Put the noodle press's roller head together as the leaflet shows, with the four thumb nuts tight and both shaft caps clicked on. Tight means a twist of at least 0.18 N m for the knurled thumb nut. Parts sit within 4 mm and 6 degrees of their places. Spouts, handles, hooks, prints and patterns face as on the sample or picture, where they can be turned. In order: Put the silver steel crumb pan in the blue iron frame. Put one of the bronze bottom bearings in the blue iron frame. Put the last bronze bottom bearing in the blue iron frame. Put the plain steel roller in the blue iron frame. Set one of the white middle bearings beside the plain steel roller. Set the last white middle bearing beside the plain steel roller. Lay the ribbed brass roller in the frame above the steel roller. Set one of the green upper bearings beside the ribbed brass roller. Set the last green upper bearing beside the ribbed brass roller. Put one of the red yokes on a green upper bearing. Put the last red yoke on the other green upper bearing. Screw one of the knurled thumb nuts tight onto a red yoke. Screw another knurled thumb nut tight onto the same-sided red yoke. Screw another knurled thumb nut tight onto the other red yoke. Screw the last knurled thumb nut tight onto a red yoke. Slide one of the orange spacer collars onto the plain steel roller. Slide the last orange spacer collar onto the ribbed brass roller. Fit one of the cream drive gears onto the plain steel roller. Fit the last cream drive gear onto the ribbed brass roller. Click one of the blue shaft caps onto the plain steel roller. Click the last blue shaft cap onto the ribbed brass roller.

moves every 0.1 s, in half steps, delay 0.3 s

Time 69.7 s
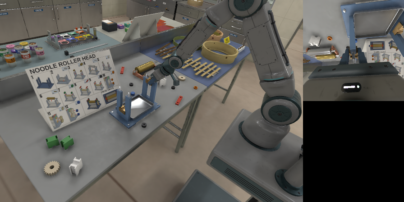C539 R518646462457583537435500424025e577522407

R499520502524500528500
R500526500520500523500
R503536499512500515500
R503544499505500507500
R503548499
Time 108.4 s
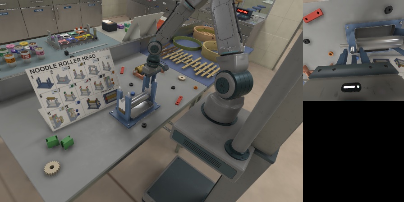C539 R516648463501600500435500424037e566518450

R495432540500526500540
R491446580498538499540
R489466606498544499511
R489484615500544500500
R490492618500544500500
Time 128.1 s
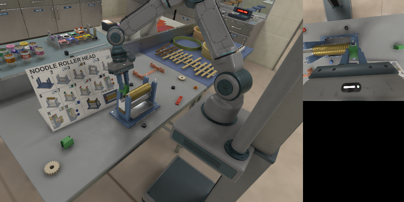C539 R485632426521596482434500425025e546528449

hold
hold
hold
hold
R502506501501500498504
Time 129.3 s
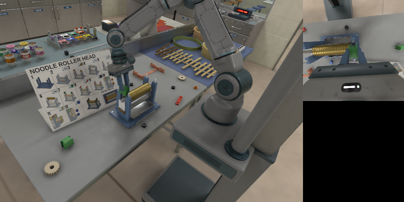C539 R485634426521596483434501425025e544529449

R500536500e487520513
R500526500
R502512501
R503504499
hold
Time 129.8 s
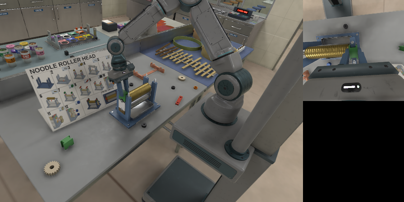C539 R485643426521596483434501424025e540534452

hold
R500504500500500500512
hold
hold
hold
hold
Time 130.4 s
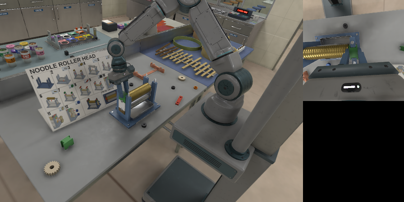C539 R485644426521596483434501425036e540534452

hold
R500482500
R499464497500502500500
R483458485504514500500
R463464466509528500518
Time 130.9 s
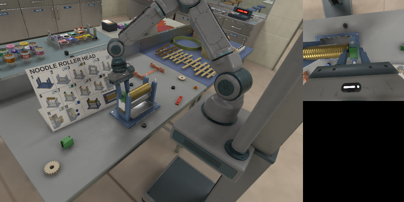C539 R485643426521596483434501425037e541533452

R437484443512544499500
R417504424514554498500e437518439
R408518415516556499500e427530432
R408520415517558502500e431534425
R410520416516558504500
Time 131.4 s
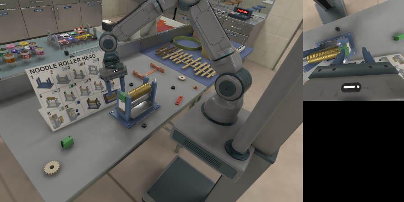C539 R472637414517598486415508449055e534532440

R410524416513558505500
R407528417512560506500
R409532418511560505500
R415542421511558505500
R422556429510558507500e452584422
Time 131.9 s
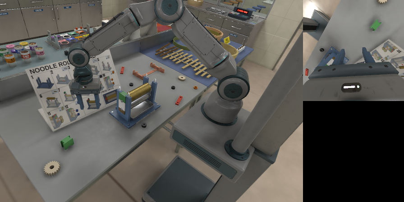C539 R449642394511599493401510497055e519540423

R444574451510554507500e465578442
R471586478508548506500
R489572495504532506500
R497548501502518505500
R501522503
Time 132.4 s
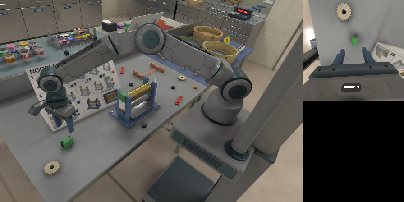C539 R430658377504600499412504548055e505561401

R500506500
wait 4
R499500502
hold
hold
hold
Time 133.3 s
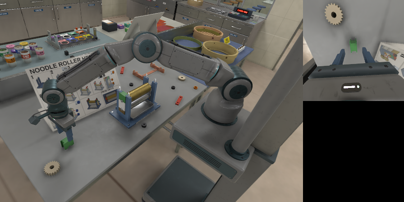C539 R429667376501600501419500559055e503566398

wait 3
R500510500
R500522500
R501534498
R501538498
R500532500
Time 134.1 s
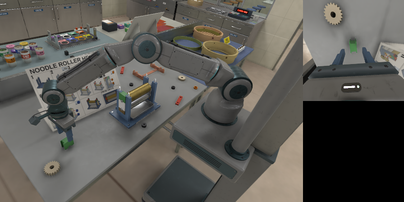C539 R429669377501600501419500558055e502568398

R500524500
R500512500
hold
hold
R500498500500500500460
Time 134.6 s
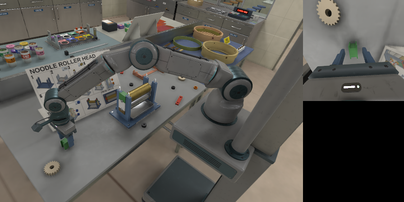C539 R429676376501600501419500558055e501573397

R500498500500500500460
R500500500500498500466
hold
R500500500500500500500
hold
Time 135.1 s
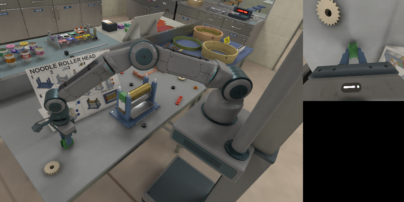C539 R429676376501600501419500558025e501573397

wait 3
R500480500
R502456501500496500500
R501426503500486500500
R503404508500476500500
R506394528500470500500e523434534
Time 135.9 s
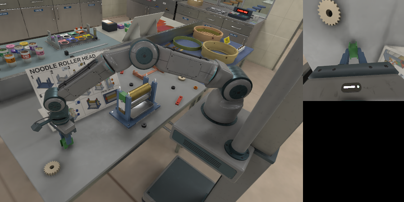C539 R428674376501600501418500558025e501572397

R511398553498468499500
R518418583498468499500
R524440604501468498500
R527458615501468498500
R527468619500466500500
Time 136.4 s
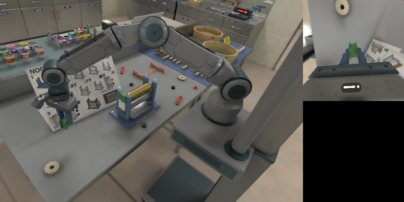C539 R431646387500600500406500533025e509552408

R531476621500466500500e534470578
R536478619500468500500e537474577
R545478615500468500500e544470572
R557478609501466498500
R569478602501466498500
